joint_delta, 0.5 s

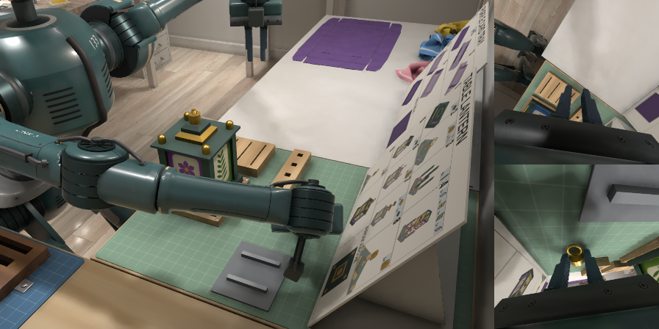R joints 88 5 -108 26 -31 82 85, 600 -19 20, -22 65 -73, -95 -32 0, 25. L joints 124 62 -97 110 114 -106 -14, 382 282 204, 0 0 -100, 91 42 0, 18. Torso joints 256. Base. Camera 761 -589 563, -35 74 -57, 91 41 -3

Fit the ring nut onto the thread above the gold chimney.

R531530511557496491485489 L500500500500500500500500
